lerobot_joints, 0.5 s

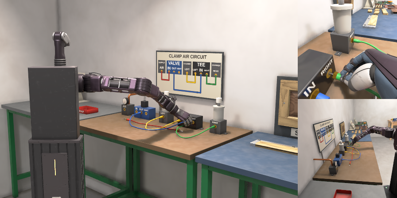R joints 89 111 -117 85 33 -53 154, 204 -741 53, 50 -41 -76, -67 -74 -4, 0, tips 15 38 102, 19 49 106, 3 51 106, -11 45 103, -23 45 92. Torso joints 686. Base. Camera -1925 -456 549, 99 -2 -16, -2 -100 0
{"j1.pos": 88.8, "j2.pos": 111.4, "j3.pos": -116.7, "j4.pos": 85.3, "j5.pos": 33.0, "j6.pos": -52.7, "j7.pos": 154.2, "grip.pos": 0, "thumb_x.pos": 15.3, "thumb_y.pos": 38.2, "thumb_z.pos": 102.1, "index_x.pos": 19.1, "index_y.pos": 48.9, "index_z.pos": 105.7, "middle_x.pos": 3.1, "middle_y.pos": 51.1, "middle_z.pos": 106.3, "ring_x.pos": -11.1, "ring_y.pos": 44.6, "ring_z.pos": 102.6, "little_x.pos": -23.4, "little_y.pos": 44.9, "little_z.pos": 91.7, "t1.pos": 686.1, "forward.pos": 0.0, "left.pos": 0.0, "turn_left.pos": 0.0}

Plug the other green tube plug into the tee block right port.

{"j1.pos": 89.1, "j2.pos": 107.4, "j3.pos": -118.1, "j4.pos": 80.2, "j5.pos": 35.4, "j6.pos": -51.1, "j7.pos": 153.5, "grip.pos": 0, "thumb_x.pos": 21.1, "thumb_y.pos": 76.8, "thumb_z.pos": 69.3, "index_x.pos": 15.3, "index_y.pos": 19.3, "index_z.pos": 89.5, "middle_x.pos": 4.1, "middle_y.pos": 33.1, "middle_z.pos": 97.3, "ring_x.pos": -10.2, "ring_y.pos": 41.7, "ring_z.pos": 102.3, "little_x.pos": -23.3, "little_y.pos": 43.3, "little_z.pos": 91.6, "t1.pos": 685.8, "forward.pos": -0.3, "left.pos": 0.3, "turn_left.pos": -0.1}
